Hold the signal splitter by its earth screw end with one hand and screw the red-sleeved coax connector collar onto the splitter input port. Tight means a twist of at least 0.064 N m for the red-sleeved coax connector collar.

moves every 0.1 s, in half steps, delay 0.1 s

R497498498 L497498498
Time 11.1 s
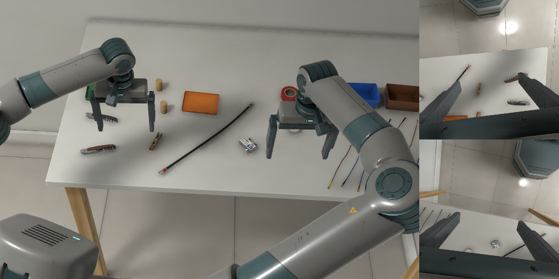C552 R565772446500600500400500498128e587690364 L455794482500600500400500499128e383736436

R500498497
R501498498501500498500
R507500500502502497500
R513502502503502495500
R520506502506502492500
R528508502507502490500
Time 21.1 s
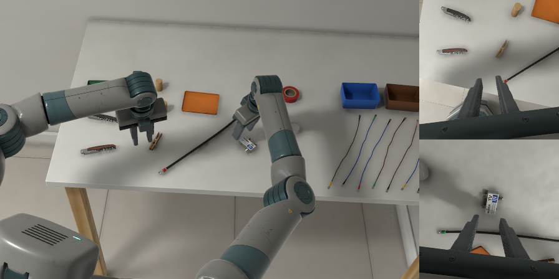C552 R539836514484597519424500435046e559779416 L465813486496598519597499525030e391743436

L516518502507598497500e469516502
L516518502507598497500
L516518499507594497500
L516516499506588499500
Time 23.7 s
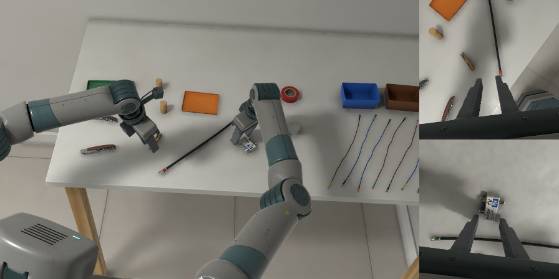C552 R538844515483597520424500434046e557782416 L470819487519597517567500426030e381751437

hold
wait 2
R496498495
R497498493500500500460
R499498494500500500460
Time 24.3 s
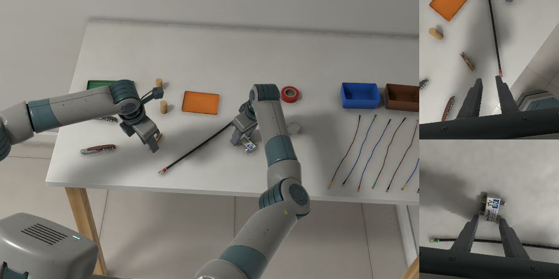C552 R538845515483597520424500434046e557783416 L470819487519597517567500426030e381751437

R499498494500500500460
hold
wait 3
R497488498
R495476497502498501500
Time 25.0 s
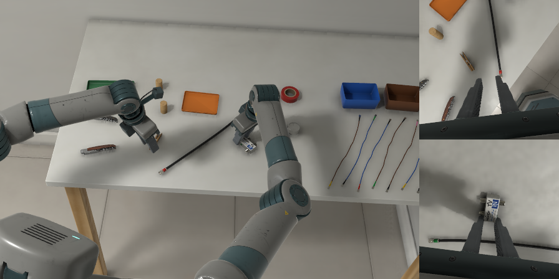C552 R538845515483597519425500434024e557783416 L470819487519597517567500426030e381751437

R491458491506494502500
R484442481509486504500
R470428466517474507500
R452420451524460512500
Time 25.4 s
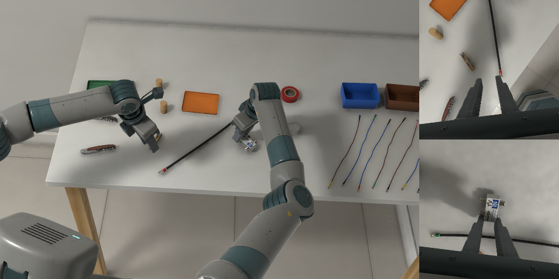C552 R538840514482596521426501432024e560782414 L470820487519597517567500426030e381751437

R436420435534444514500
R424424421541434515500
R414438410548426512500e568538411
R411454405553422508500
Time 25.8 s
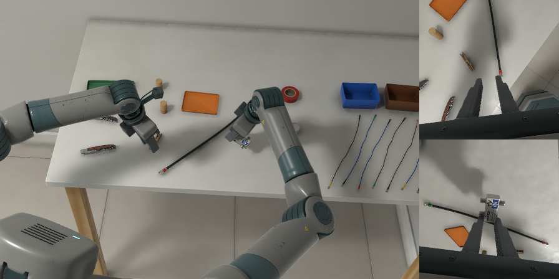C552 R527827503467589532451513414024e575786400 L470819487519597517567500426030e381751437

R410470402558420504500
R410480402560422501500
R412486403564424496500
R412488403566428493500
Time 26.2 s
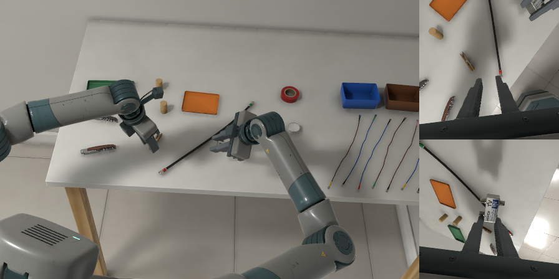C552 R515822489451578540486538409024e583791388 L470819487519597517567500426030e381751437

R413490404570432491500
R415490405574434489500
R420490406575438487500
R420490406578440487500
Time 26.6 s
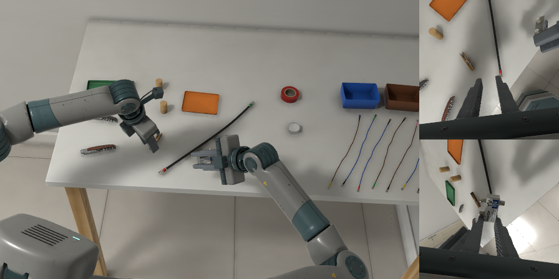C552 R501821474438564545522570432024e589795374 L470819487519597517567500426030e381751437

R421490407579444485500
R420490409582448482500
R422490410584454481500
R423490408586458480500 L500500497
